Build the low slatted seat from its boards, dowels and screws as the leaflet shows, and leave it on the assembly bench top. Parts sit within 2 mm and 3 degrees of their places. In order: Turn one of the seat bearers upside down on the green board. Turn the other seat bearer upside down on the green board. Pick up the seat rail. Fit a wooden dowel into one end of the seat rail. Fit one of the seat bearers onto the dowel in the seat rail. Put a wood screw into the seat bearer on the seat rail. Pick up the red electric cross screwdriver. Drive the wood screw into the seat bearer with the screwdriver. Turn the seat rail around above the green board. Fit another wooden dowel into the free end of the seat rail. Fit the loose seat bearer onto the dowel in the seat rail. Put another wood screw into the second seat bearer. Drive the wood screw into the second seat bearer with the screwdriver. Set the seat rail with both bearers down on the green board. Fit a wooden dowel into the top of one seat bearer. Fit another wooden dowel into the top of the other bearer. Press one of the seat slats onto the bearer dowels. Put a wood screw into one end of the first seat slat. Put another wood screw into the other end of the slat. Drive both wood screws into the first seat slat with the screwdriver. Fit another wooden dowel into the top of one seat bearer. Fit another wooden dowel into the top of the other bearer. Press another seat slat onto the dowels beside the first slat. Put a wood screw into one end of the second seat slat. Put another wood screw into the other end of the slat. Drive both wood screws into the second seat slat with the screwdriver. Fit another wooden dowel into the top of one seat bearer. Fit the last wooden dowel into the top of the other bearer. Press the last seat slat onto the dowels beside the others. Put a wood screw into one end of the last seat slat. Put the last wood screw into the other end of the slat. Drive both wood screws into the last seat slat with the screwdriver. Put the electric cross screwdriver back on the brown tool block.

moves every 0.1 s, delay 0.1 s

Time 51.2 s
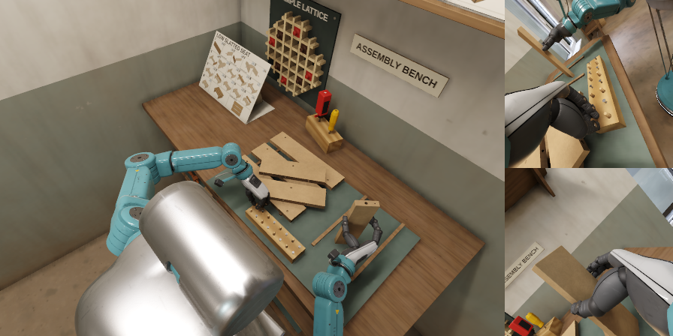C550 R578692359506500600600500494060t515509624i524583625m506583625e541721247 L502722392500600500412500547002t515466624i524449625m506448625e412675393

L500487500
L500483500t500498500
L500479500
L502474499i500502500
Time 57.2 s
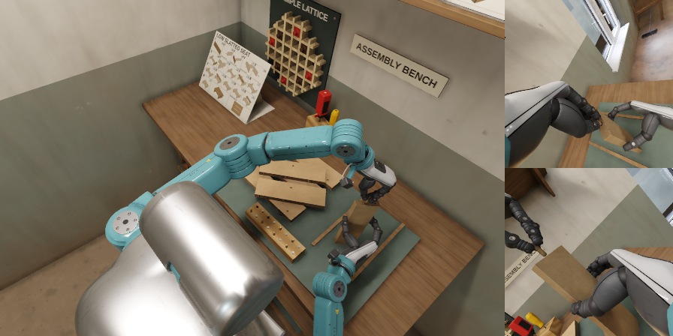C550 R578692359506500600600500494060t515509625i523583625m507583625e541721247 L577661359501600501400501506000t515464624i524451625m507449625e487640376

hold
hold
hold
hold
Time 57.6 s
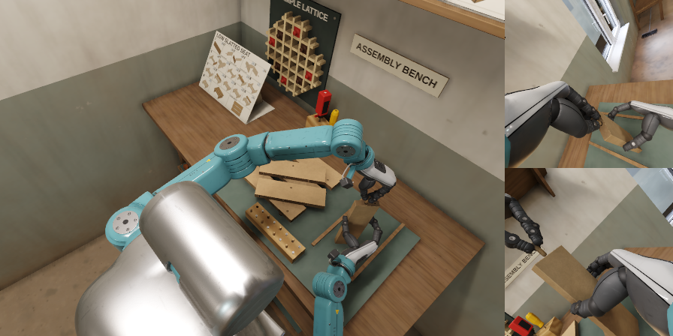C550 R578692359506500600600500494060t515509625i523583625m507583625e541721247 L577661359501600501400501506000t515464624i524451625m507449625e487640376

hold
hold
L500501500
L501502500
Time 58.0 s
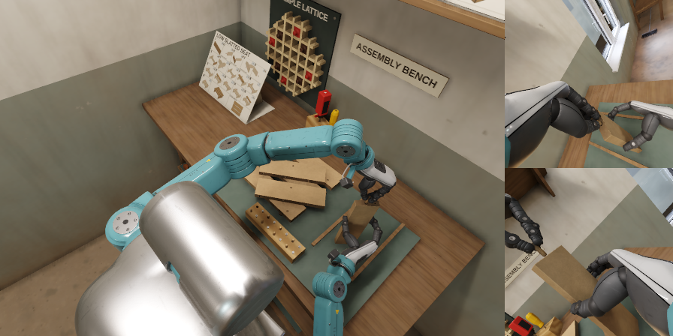C550 R578692359506500600600500494060t515509625i523583625m507583625e541721247 L577661359501600501400501506000t515464624i524451625m507449625e487640376

L500503501
L500503500
L500503500
L500503500
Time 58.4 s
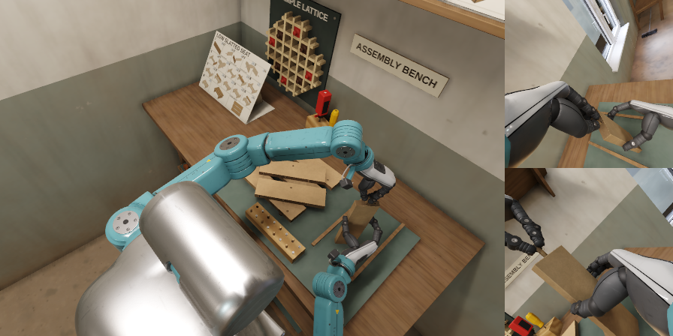C550 R578692359506500600600500494060t515509625i523583625m507583625e541721247 L577662359501600501400501506000t515464624i524451625m507449625e487641376

L500503500
hold
hold
hold
